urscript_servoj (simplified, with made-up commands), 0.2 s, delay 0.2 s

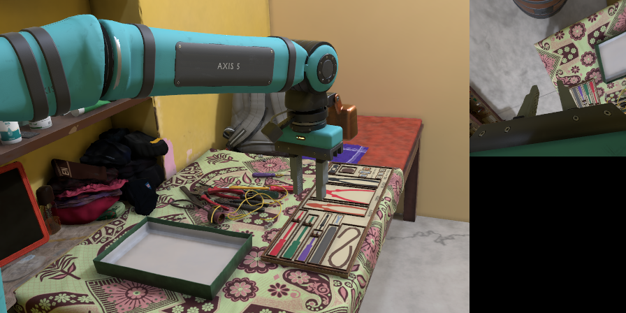R joints 50 0 101 0 78 -11, 443 -459 343, 0 0 -100, 63 77 0, 36. Base. Camera -345 -337 725, 93 1 -36, -2 -100 -8
servoj([0.8774, 0.0067, 1.7662, 0.0014, 1.3698, -0.1918])
rq_move(171)
set_base([0.000, 0.000, 0.0000])

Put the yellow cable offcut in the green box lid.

set_base([-0.011, -0.033, 0.0417])
